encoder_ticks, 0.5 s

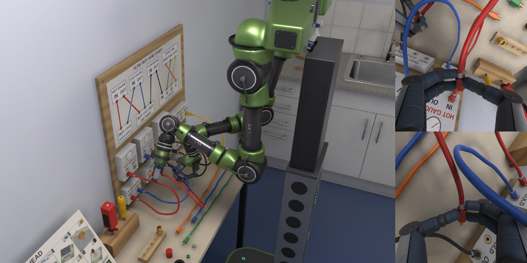R joints -44 7 81 2 -101 -4, 404 110 933, 28 37 -89, 61 65 46, 7, tips 0 -10 125, 12 13 131, -12 14 131. L joints 0 -10 123 -37 -107 -80, 427 279 1082, 29 -5 -96, -28 95 -13, 7, tips 0 11 126, 12 -13 131, -12 -13 131. Torso joints 841. Base. Camera -260 1354 2106, 36 -76 -54, -91 -42 -1
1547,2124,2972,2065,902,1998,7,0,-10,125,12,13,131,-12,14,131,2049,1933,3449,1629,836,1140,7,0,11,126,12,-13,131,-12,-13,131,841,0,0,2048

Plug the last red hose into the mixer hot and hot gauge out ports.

1571,2239,2802,1897,998,1742,0,0,5,115,12,-4,121,-12,-3,120,2051,2002,3393,1631,874,1030,0,0,0,120,12,-1,125,-12,-1,124,841,0,0,2048
